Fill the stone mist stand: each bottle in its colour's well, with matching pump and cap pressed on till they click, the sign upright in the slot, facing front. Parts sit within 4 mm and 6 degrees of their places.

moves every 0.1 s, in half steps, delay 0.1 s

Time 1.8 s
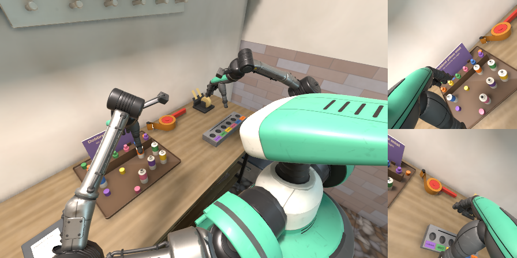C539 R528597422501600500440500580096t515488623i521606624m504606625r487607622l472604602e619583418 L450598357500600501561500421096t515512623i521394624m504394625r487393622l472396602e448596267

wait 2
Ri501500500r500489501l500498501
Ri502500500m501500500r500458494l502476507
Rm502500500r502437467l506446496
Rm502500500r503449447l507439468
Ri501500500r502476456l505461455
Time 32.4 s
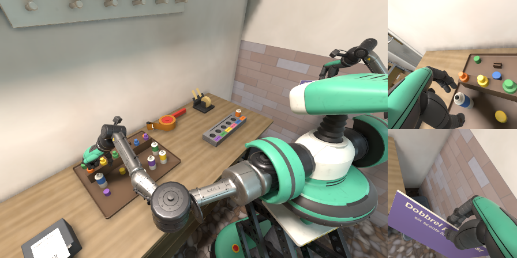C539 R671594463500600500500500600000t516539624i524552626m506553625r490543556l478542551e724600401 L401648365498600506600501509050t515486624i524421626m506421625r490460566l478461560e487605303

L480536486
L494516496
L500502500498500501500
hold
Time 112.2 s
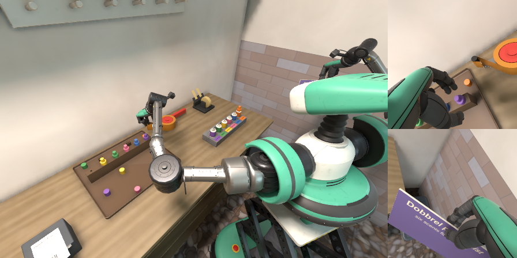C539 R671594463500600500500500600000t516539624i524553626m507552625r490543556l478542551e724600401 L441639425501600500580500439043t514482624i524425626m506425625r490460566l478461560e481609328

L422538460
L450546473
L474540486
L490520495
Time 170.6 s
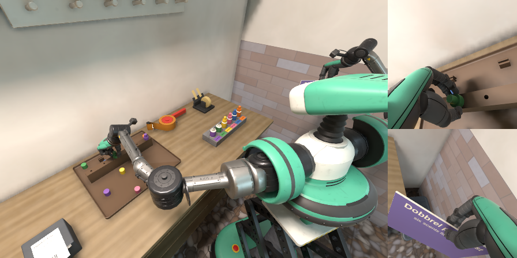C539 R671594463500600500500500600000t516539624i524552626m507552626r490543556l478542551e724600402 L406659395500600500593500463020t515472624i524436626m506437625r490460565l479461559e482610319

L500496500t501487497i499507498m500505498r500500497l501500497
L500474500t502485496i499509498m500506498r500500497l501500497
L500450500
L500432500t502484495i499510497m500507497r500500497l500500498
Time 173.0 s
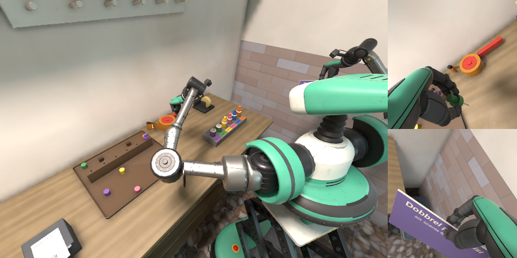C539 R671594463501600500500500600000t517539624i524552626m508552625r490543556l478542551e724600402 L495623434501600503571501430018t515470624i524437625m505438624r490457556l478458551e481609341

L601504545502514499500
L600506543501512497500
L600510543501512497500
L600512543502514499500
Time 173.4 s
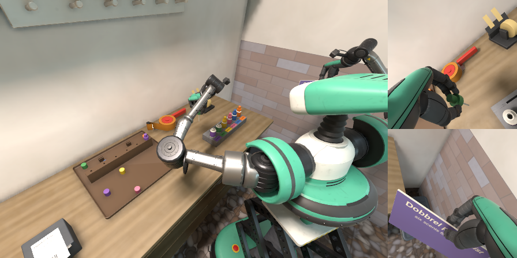C539 R671594463501600500500500600000t517539624i524552626m508552625r490543556l478542551e724600401 L517624444502600504564501423018t515470624i524437625m505438624r490457556l478458551e485610356

L600516541502514499500
L595524540502510499500e532504567
L588534539501508497500e534506560
L563544527
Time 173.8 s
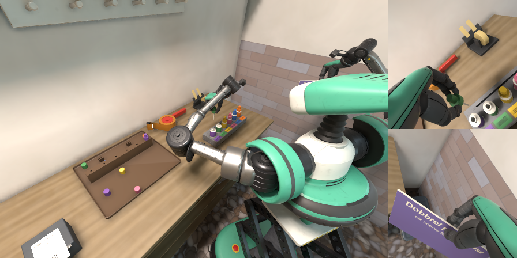C539 R671594463500600500500500600000t517539624i524552626m508552625r490543556l478542551e724600402 L535629451503600504559502419018t515470624i524437625m505438624r490457556l478458551e492611370

L534548511
L511532502
hold
L500500500
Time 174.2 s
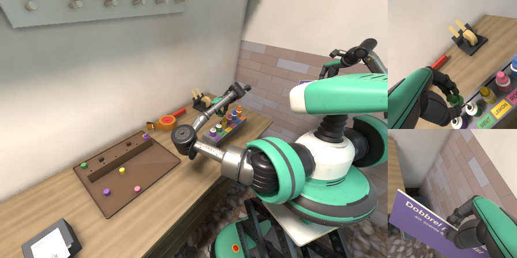C539 R671594463500600500500500600000t517539624i524552626m508552625r490543556l478542551e724600401 L539636453503600505559502419018t515470624i524437625m505438624r490457556l478458551e494614372

hold
L500500500
L501504497498500501500
L501510497494500502500
L502518499
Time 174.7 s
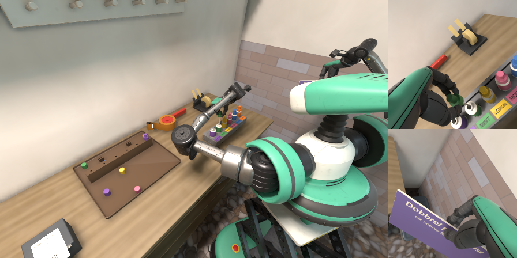C539 R671594463500600500500500600000t517539624i524552626m508552625r490543556l478542551e724600401 L539637453503600502558500419018t515470624i524437625m505438624r490457556l478458551e494614373

L502528499
L502540499
L499548498
L501546497i498513495m500508497
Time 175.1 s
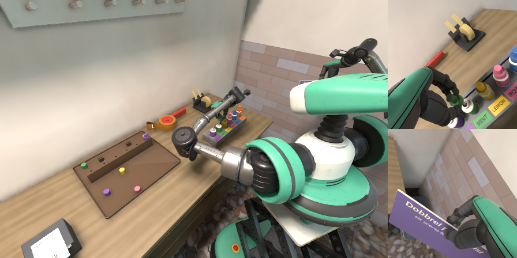C539 R671594463500600500500500600000t517539624i524552626m508552625r490543556l478542551e724600401 L540645453502600502558500419018t515470624i524437625m505438624r490457556l478458551e494618372

Rt503521491i497491496m497491495 L502536499
L500518500
L500506500
Ri497490496m499492496
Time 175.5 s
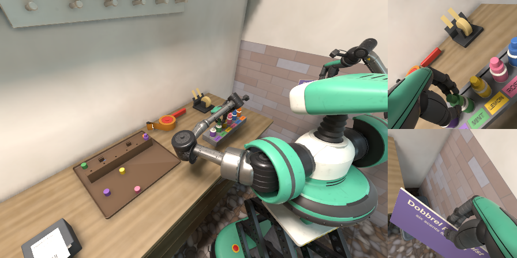C539 R671594463500600500500500600000t517540624i524553626m506552625r490543556l478542551e724600401 L540650453503600502559500419018t515470624i524437625m505438625r490457556l478458551e494620371

hold
hold
L499500498
L499502498
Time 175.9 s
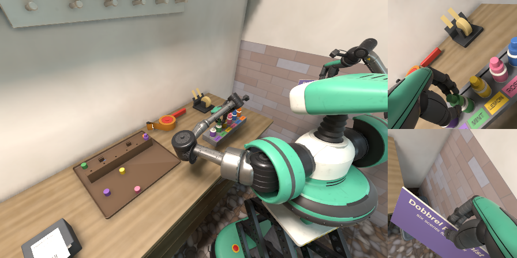C539 R671594463500600500500500600000t516540624i523554626m505552625r490543556l478542551e724600401 L540650453503600502559500419018t515470624i524437625m505437625r490457556l478458551e494620371

Rt502519492i498489496 L497504499
L496504499
L496504499
hold
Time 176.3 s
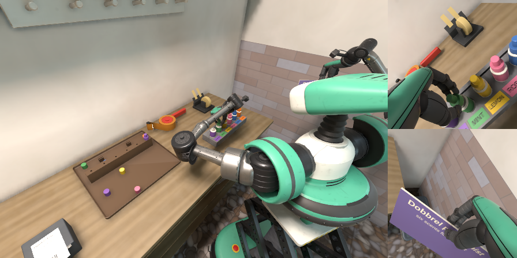C539 R671594463500600500500500600000t516540624i524553626m505552625r490543556l478542551e724600401 L539651453503600502559500419018t515470624i524437625m505437625r490457556l478458551e493620371

L498504501
L500504500e498494501
hold
L500500500
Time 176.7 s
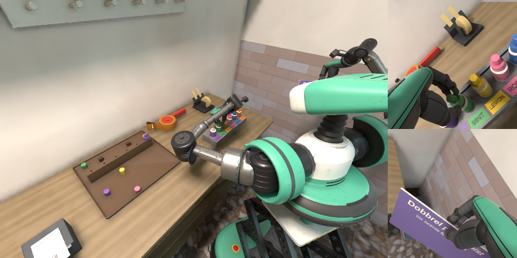C539 R671594463500600500500500600000t516540624i524553626m505552625r490543556l478542551e724600402 L539652453502600502559500419018t515470624i524437625m505437625r490457556l478458551e493620371

hold
hold
L501506497
L501514497
L502516499
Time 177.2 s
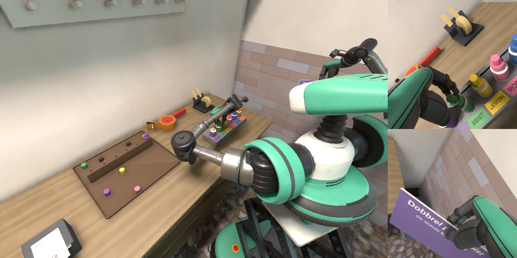C539 R671594463500600500500500600000t516540624i524553626m505552625r490543556l478542551e724600402 L539653453503600502559500419018t515470624i524437625m505437625r490457556l478458551e493620370

L500520500
L499518498
hold
L499516498
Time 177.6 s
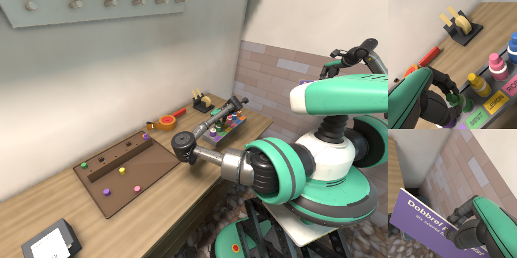C539 R671594463500600500500500600000t516540624i524553626m505552625r490543556l478542551e724600402 L539653453502600503559501419018t515470624i524437625m505438624r490457556l478458551e493621370

hold
Lt502483495i498510497m501506498
L499508498t501494498i499504499m500502499
Rt501519492i497488495 L499500498t500501500i500499500m499500500
Lt500501500i500499500m499499500
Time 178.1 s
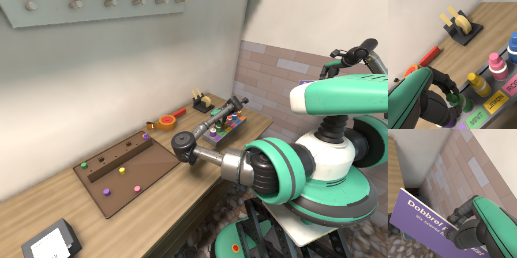C539 R671594463500600500500500600000t516540624i524553626m505552625r490543556l478542551e724600402 L539653453503600502559501419020t515471624i524436625m506437624r490457556l478458551e493621370

Lt500502500i500498500m500498500
Lt500502500i500498500m500497500
L500500500i500498500
Lm500499500
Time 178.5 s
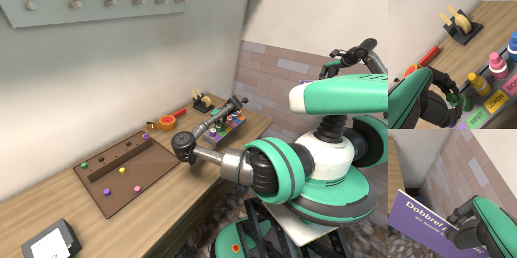C539 R671594463500600500500500600000t516539624i524552626m505552625r490543556l478542551e724600402 L539654452503600502559500419025t515474624i525433625m505434624r490457556l478458551e493621370

Lr500501501l500500501
L500490500t500504500i500496500m501496500r500502504l500501504
L497466499t500508500i499493500m501492501r500501503l500501503
L488444496i499493500m501492501r500502506l501502505
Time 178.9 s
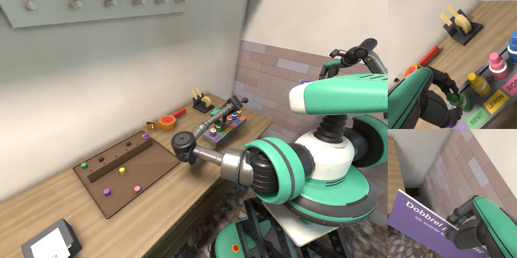C539 R671594463500600500500500600000t516539624i524552626m505552625r490543556l478542551e724600402 L539651453502600502559500419033t515477624i524429625m506430625r490458559l478459554e493620371

L458438489498498501500r500501504l500500503
L426442482498494501500r500500504l500500503
L405458477500492500500r500500502l500500502e467476442
L396472476500492500500r500500502e468480435
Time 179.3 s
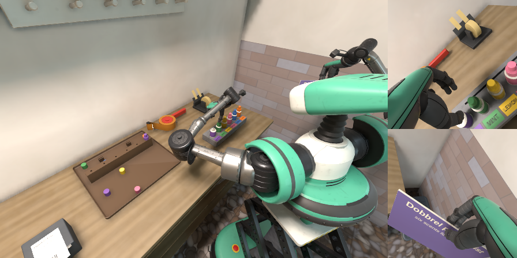C539 R671594463500600500500500600000t516539624i524552626m505552625r490543556l478542551e724600402 L528640450502600502561500421042t515482624i524425625m506425625r490459563l478460557e488615363

L391484475499492503500r500500502e472488434
L391490475499492503500r500500502l501500501e477492434
L391494475498492501500e482492436
L391494475498492501500
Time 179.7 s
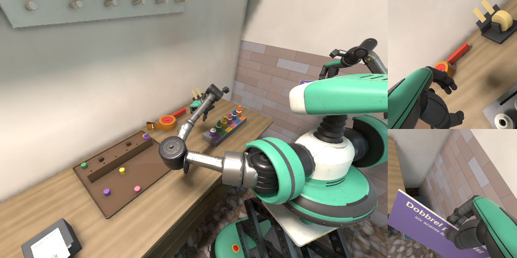C539 R671594463500600500500500600000t516539624i524552626m505552625r490543556l478542551e724600401 L505637445502600501565500424042t515482624i524425625m506425625r490459566l479460559e483612350

L391496473501492502500l500501501
L393500472501492502500
L391502473498492501500
L391502475498492501500
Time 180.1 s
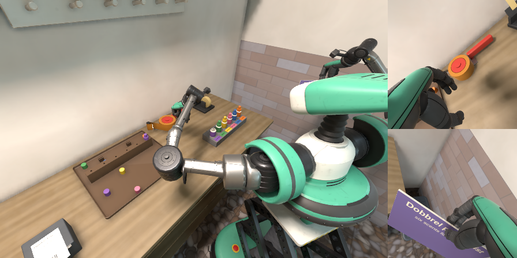C539 R671594463500600500500500600000t516539624i524552626m505552625r490543556l478542551e724600401 L482636439501600501569500428042t515482624i524425625m506425625r490459566l479461560e481611339

L391504475501492502500
L393508474501492502500
L393510472501490502500
L393516474499490503500
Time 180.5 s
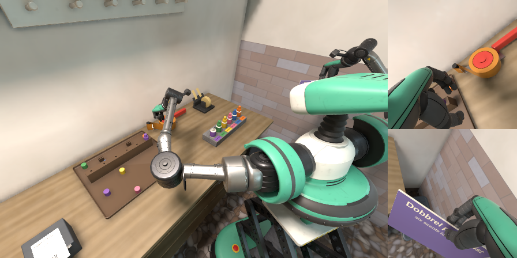C539 R671594463500600500500500600000t516539624i524552626m505552625r490543556l478542551e724600401 L459637434501600500574499432042t515482624i524425625m506425625r490459566l479461560e481611334

L396528476499492503500
L410540479
L440550485501498502500
L469548492501498502500
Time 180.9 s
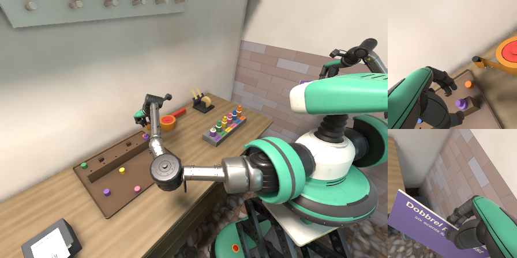C539 R671594463500600500500500600000t516539624i524552626m505552625r490543556l478542551e724600401 L438644429501600500577499436042t515482624i524425625m506425625r490459566l479461560e481612333

L490528497
hold
hold
hold
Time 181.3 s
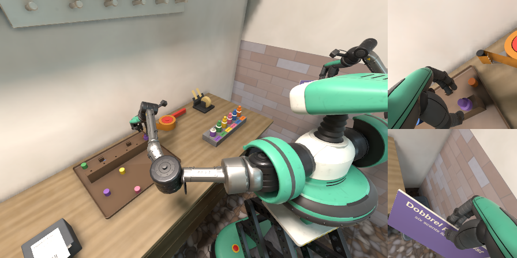C539 R671594463500600500500500600000t516539624i524552626m505552625r490543556l478542551e724600401 L436649428500600500577500436042t515482624i524425625m506425625r490459566l479461560e481613332

L502510499t500496500i500504500m500504500e499494496
L502520499i500502500m500502500
L503524501t501489498i500505499m500505498r500500498l500499498
L504526501t500497500i500503500m500504500r500501500l501500500
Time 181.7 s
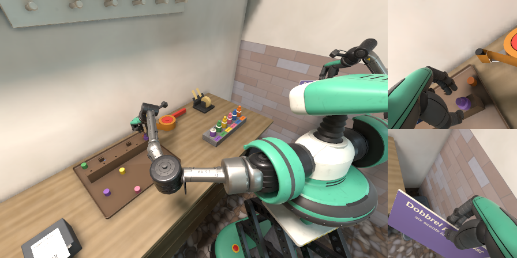C539 R671594463500600500500500600000t516539624i524552626m505552625r490543556l478542551e724600402 L436653429500600500577500436034t515477624i524428625m506428625r490459566l479461559e481613332

L502530499t500498500i500504500m500504500
L500530500t500500501i500503501m500503501r500500501l500500501
L500520500t500498500i500504500m500504500
L500508500t500497500i500505500m500505500
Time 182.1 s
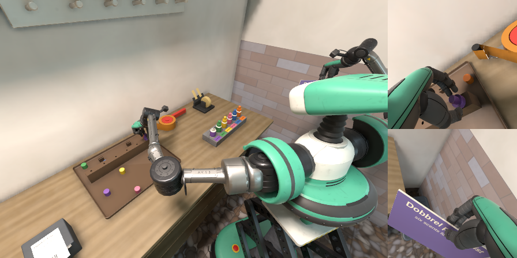C539 R671594463500600500500500600000t516539624i524552626m505552625r490543556l478542551e724600402 L436658429500600500577500436028t515475624i524432625m506432625r490460566l479461560e481614331

Lt500497500i500505500m500505500
Li500505500m500505500
Lt500499500i500501500m500501500
Lt501490498i499504499m500504498r500500498l501500498
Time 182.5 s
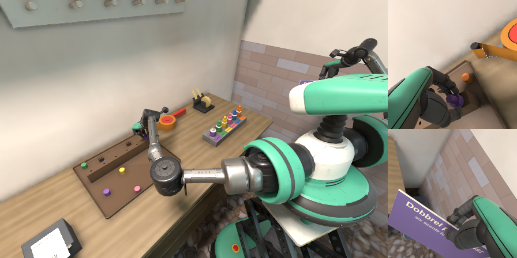C539 R671594463500600500500500600000t516539624i524552626m505552625r490543556l478542551e724600402 L436659429500600500577500436022t515474624i524436626m506437626r490460566l478461560e481614331

Lt502481494i499507497m499507496r500500497
Lt502478493i499510497m499509496l501500497
Li499510496r500500497
Rt501519492i496488495 Lt501480494i498512497m500511496r500500497l501500497
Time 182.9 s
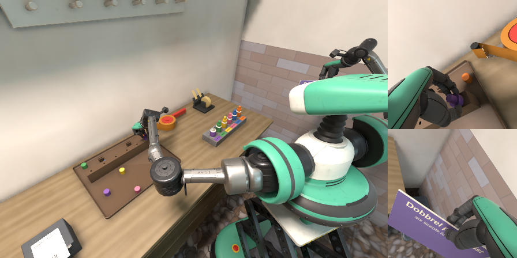C539 R671594463500600500500500600000t516539624i524552626m505552625r490543556l478542551e724600402 L436659429500600500577500436019t516471623i524437625m506437625r490460563l479461557e481614331

L500496500
L500474500r500500497l500500498
L500450500t502479493i498511496l500500498
L500432500
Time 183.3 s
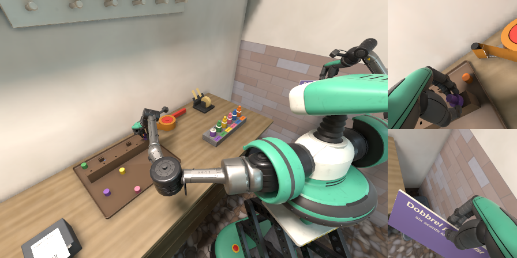C539 R671594463500600500500500600000t515539624i523552626m505552625r490543556l478542551e724600402 L436655429500600500577500437018t515471624i524438626m506438625r491460560l479461554e481613331

L504426501m500510496r499499497l500499498
L513416502
L529412504500502500500
L554418508500506500500r500499499l500499499
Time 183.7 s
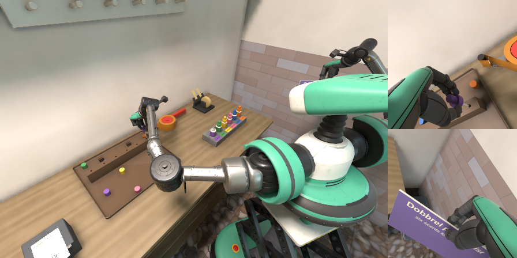C539 R671594463500600500500500600000t515539624i523552626m505552625r490543556l478542551e724600402 L438639429500600500577500436018t515471624i524438625m506438625r490459557l479460552e481610333

L579434512502508499500
L596454515501508497500
L602466517501508497500r500498499l500499499e500490506
L606478517501510497500e500490506
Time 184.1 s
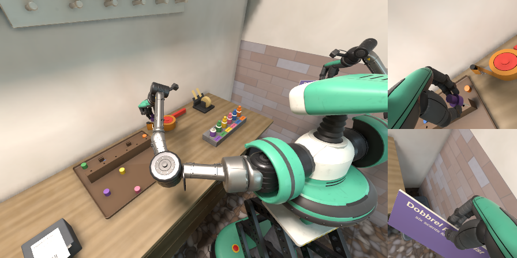C539 R671594463500600500500500600000t515539624i523552626m505552625r490543556l478542551e724600402 L455626431500600501574501432018t515471624i524438625m506438625r490458556l478459551e481608334

L605484516501510497500
L607490515501508497500
L608492517501508497500
L609496519501510497500
